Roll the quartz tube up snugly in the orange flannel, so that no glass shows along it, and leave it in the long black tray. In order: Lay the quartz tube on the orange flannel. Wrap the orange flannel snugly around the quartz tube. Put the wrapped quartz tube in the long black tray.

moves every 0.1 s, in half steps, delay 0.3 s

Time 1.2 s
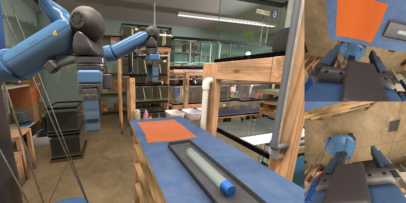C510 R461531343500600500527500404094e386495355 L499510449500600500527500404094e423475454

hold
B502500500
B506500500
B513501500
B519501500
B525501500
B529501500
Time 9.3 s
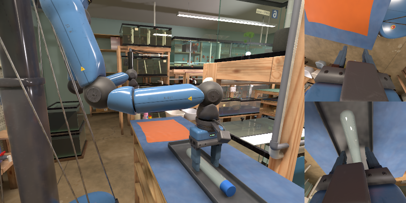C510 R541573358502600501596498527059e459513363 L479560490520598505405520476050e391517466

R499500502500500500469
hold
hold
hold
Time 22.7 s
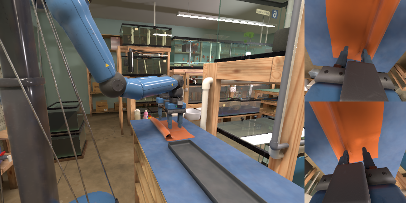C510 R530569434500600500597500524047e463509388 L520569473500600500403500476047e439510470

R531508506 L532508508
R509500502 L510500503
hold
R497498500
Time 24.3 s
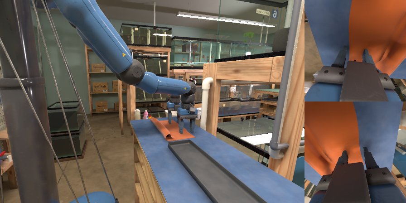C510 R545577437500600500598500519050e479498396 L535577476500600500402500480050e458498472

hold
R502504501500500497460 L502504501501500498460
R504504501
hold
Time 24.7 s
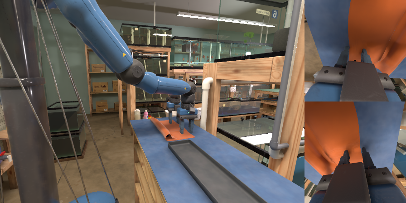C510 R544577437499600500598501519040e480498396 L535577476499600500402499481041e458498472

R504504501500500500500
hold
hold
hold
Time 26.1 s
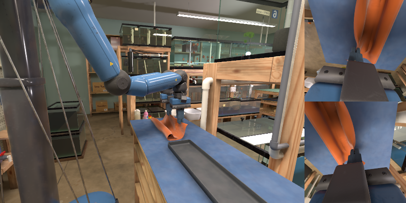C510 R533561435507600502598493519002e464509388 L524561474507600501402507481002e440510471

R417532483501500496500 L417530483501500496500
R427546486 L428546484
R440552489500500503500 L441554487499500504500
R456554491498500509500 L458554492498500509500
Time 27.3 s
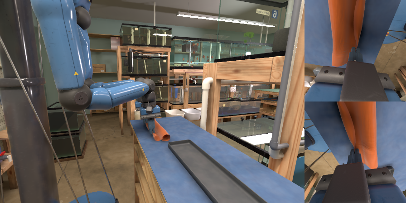C510 R499573428510599501598490519002e436518371 L489573467510599502402510481002e403518469

hold
hold
hold
R498500499500500500511 L500500500500500500511
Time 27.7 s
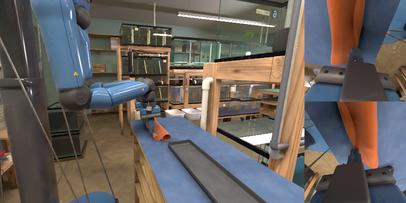C510 R499573428510599502598490519002e436518371 L489573467510599502402510481002e403518469

hold
hold
hold
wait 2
R490490500501500496516 L491490498500500497515
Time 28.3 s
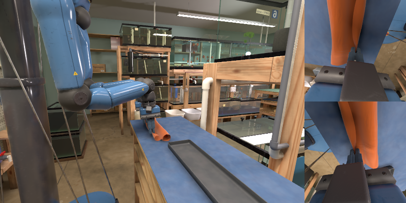C510 R499573428510599502598490519012e436518371 L489573467510599502402510481012e403518469

R470472499503500490500 L474474497500500490500
R470458512503500487524 L461458508504500485528
R493448538503500490500 L461446528505500484500
R526452561501500496516 L466446547502500484533
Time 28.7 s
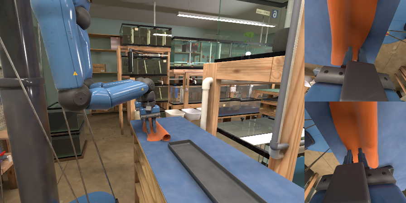C510 R498572428511599502598489519027e435518370 L489572467511599502402511481027e402518469

R554470573 L474458559501500488500
R563490575499500504503 L480466568503500490525
R557504570498500509500 L481468576503500490500
R539506551499500507500 L483476560502500491500
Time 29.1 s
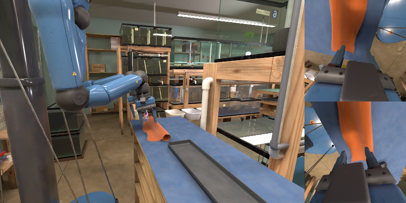C510 R497562435519598504596481519059e437517372 L480561472523597504404523482069e388517469

R516502522500500503500 L491488528
hold
hold
hold
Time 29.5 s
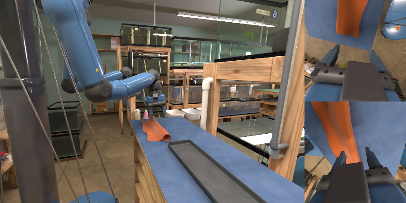C510 R509562450514599502597486519062e449513388 L477555487530595505407531482094e383516465

hold
hold
R502500501
R500500500
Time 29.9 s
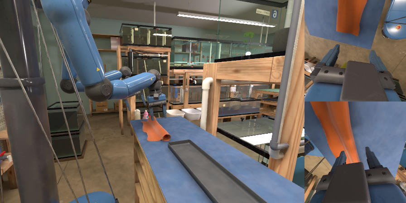C510 R509562450514599503597486519062e450513388 L476554488531595506407531482094e383516464

hold
hold
R500500500
R498506499499498502500
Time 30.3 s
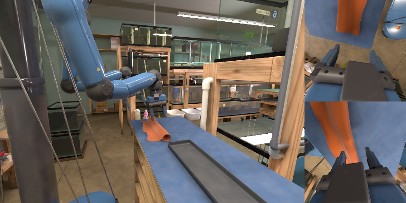C510 R509562451514599503597486519062e450513388 L476554488530595506407531482094e383516464

R488530496499496507500
R479556491497494513500
R485562490496496512500
R495550496499498507500
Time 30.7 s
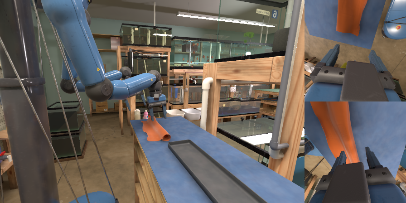C510 R508563451513599502597487520062e450513388 L476554488530595506407531482094e383516464

R500528500
hold
hold
R498498499500500500469
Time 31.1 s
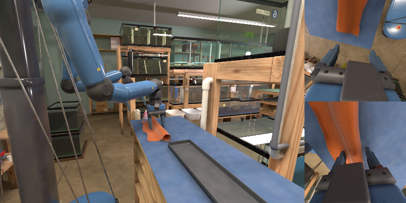C510 R506575449505600501597495523062e450513388 L476554488530595506407531482094e383516464

hold
hold
hold
hold
hold
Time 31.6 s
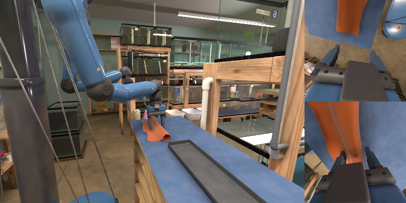C510 R506575449505600501597495523062e450513388 L476554488530595506407531482094e383516464

hold
hold
R500500500500500500493
R500500500500500500504
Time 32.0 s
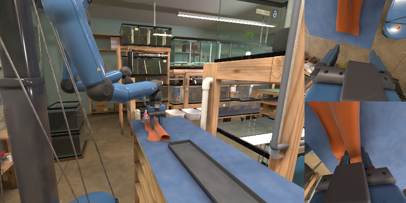C510 R506575449505600501597495523036e450513388 L476554488530595506407531482094e383516464

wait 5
R504462501502500491500
R511426499504500482500
R528414487504500478500
R548420474505500481500
R569440460504500485500
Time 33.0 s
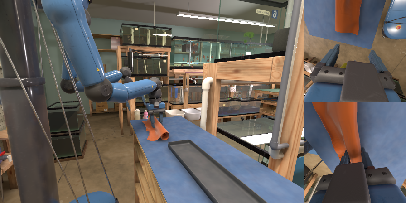C510 R507570449510599503597490522036e450513387 L476554488530595506407531482094e383516464

R585464450501498488500
R592478445502496491500 L500500500
R591484439501496493500
R586488435499496494500
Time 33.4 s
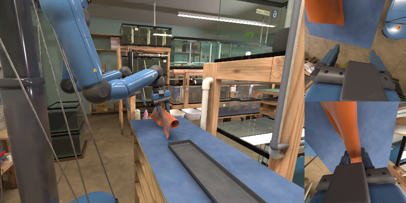C510 R519555442523597506595477522036e449514384 L476554488530595506407531482094e383516464

R580492431501496496500
R572494424501498496500
R565496417501500493500
R558500410
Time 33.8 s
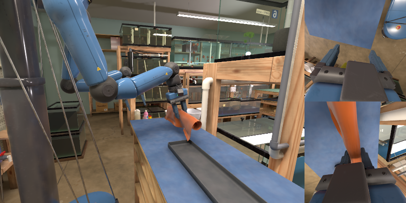C510 R536552431526596507593473525035e456513383 L476554488530595506407531482094e383516464

R553500407501500496500
R548500406502500494500
R545502403
R542504401500500497500
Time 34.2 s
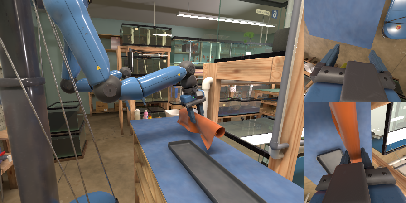C510 R552552410530595508592469526035e461512378 L476554488530595506407531482094e382516464

R538504400500500497500
R531512405
R528518410
R524520417
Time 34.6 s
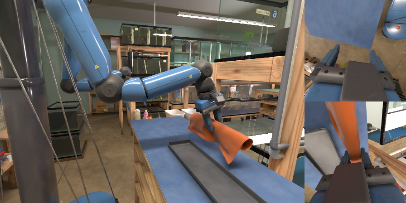C510 R562552388532594510591466526035e465511372 L476554488530595506407531482094e382516464

R517520430
R509514459
R503504487
hold
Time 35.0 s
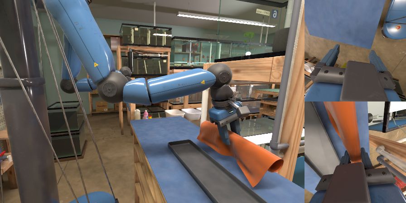C510 R568557369532594510591466525035e469510365 L476554488530595506407531482094e383516464

hold
hold
hold
R498498499
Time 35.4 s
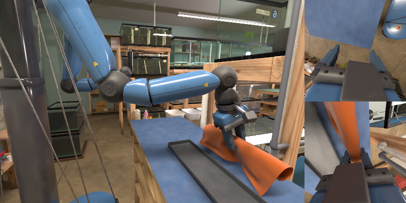C510 R569558366533594509591466525035e470509364 L476554488530595506407531482094e383516464

hold
hold
hold
hold
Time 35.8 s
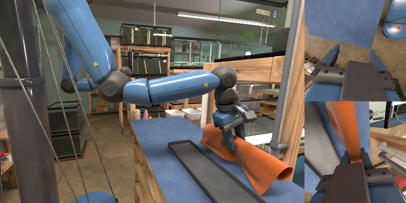C510 R568558365533594509591466525035e470509364 L476554488530595506407531482094e382516464

hold
R481516495
R460534489
R444532484
R438518482
R435512482
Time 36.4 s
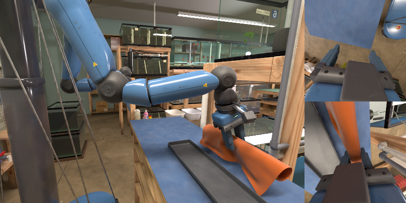C510 R567559365532594509591466525035e468510364 L476554488530595506407531482094e383516464

R435512482
R441520482499500504500
R448526485497500510500
R459528488494500521500
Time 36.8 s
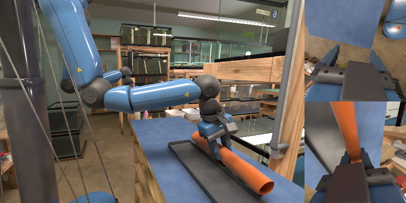C510 R554565361533594509591466525035e455515363 L476554488530595506407531482094e383516464

R469528491491500528500
R484522495491500531500
R494516498491500531500
R499508502495500519500
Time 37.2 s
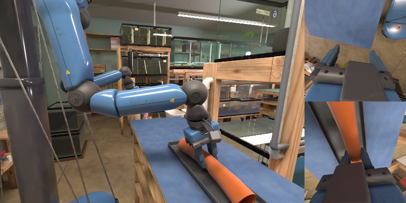C510 R542570358525597507593474526035e448516364 L476554488530595506407531482094e382516464

R499500502498500506500
hold
R498498499
hold
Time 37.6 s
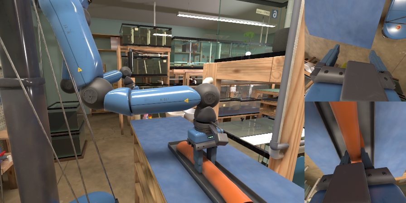C510 R540574358505600502596495527035e457514363 L476554488530595506407531482094e382516464

R500500500500500500519
hold
hold
hold
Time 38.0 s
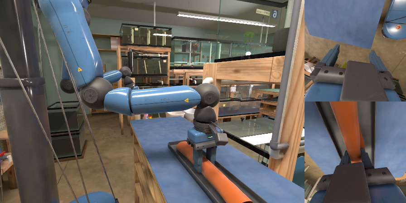C510 R540574357505600501596495527035e457514363 L476554488530595506407531482094e382516464

hold
hold
R500484500
R500454500
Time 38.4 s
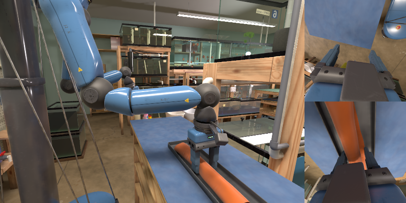C510 R540574357505600501596495527054e457514363 L476554488530595506407531482094e382516464

R494434498501500496518
R485426496504500488500
R472426493506500482533
R462428490507500478500
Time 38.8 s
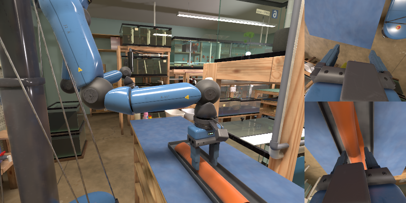C510 R540569357505600501596495527054e457514363 L476554488530595506407531482094e382516464

R453438486507500478533
R447450484506500479500
R456466488504500485500
hold
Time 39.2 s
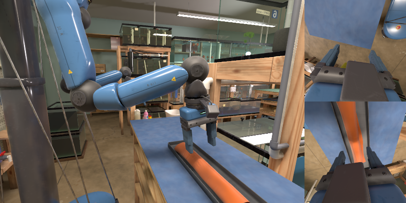C510 R535553356518598505595482526075e448516363 L476554488530595506407531482094e383516464

R496498499
hold
hold
hold
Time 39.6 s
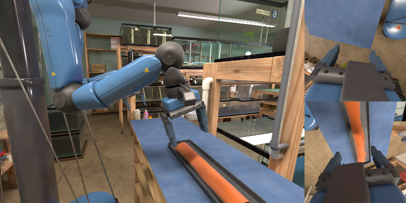C510 R526545354529596508592470526094e436518365 L476554488530595506407531482094e383516464

R500500500
hold
hold
hold
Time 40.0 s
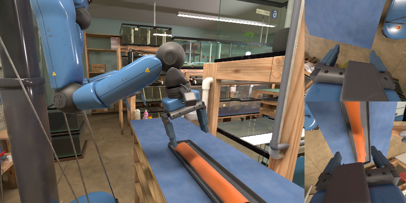C510 R526545354528596508592471526094e436518365 L476554488530595506407531482094e383516464

hold
hold
hold
hold
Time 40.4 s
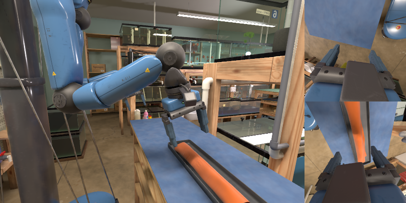C510 R526546354528596508592471526094e436518365 L476554488530595506407531482094e382516464

hold
hold
hold
hold
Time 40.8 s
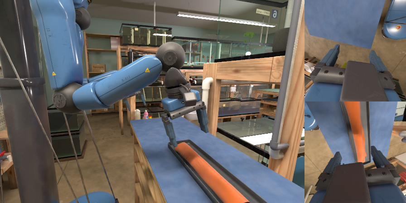C510 R526545354528596508592471526094e436518365 L476554488530595506407531482094e382516464

hold
hold
hold
hold
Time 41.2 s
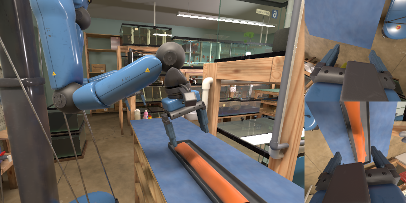C510 R526545354528596508592471526094e436518365 L476554488530595506407531482094e382516464

done
